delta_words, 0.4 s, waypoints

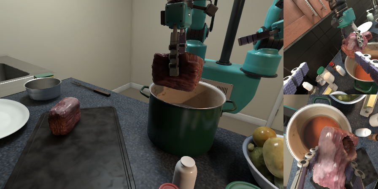R 112 127 483, 9 99 -11, -47 -5 -88, 57. L 312 27 464, -89 17 -43, -33 41 85, 116. Camera 382, 2 42 91, 100 -5 0

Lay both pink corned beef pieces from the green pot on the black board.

R left 81 up 5 near 4 tipnear 7 cw 17 tipleft 3 close 8 L right 0 tipaway 0
